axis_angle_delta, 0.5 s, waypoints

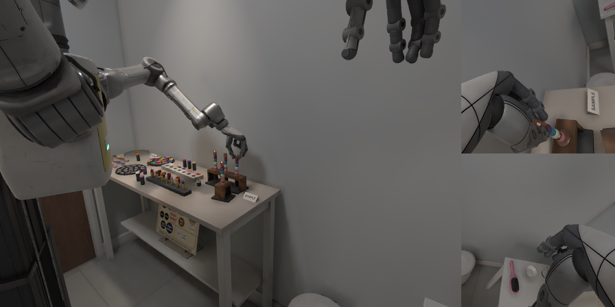R 501 -455 1337, 0 0 -100, 100 0 0, 104, tips 9 -10 133, 25 112 135, 7 113 135, -11 113 131. L 647 300 971, -1 0 -100, -88 48 1, 10, tips 17 -38 133, 25 -61 134, 6 -66 136, -11 -46 60. Base. Camera 169 -697 1298, 39 88 -27, 91 -42 -2

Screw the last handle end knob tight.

right position: -0.1 0.1 0.1; rotation: -0.78 -0.62 -0.08 0.1
left position: 0.1 0.0 0.0; rotation: 0.00 0.00 1.00 59.6; gripper: 1.9; thumb: -0.1 0.3 0.0; index: 0.0 -0.5 0.0; middle: 0.0 -0.5 0.0; ring: -0.1 0.0 0.0
base: 0.0 0.0 0.0
